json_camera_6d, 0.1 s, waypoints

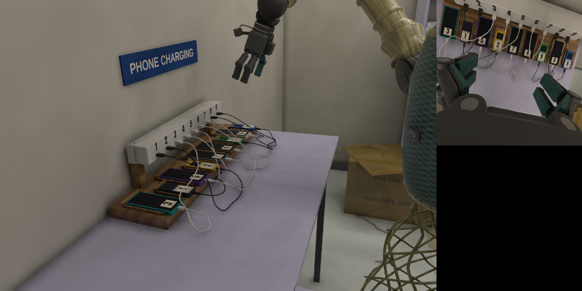R 92 -222 1119, -29 83 48, 43 -34 84, 112. Base. Camera 1356, -5 -93 -36
{"arm": {"position": [0.092, -0.222, 1.119], "rotation": [-0.857, -0.447, 0.258, 0.429, -0.339, 0.838], "gripper": 0.112}, "base": [0.000, 0.000, 0.000]}

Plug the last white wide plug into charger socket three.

{"arm": {"position": [0.091, -0.221, 1.117], "rotation": [-0.857, -0.445, 0.258, 0.429, -0.341, 0.837], "gripper": 0.112}, "base": [0.000, 0.000, -0.001]}
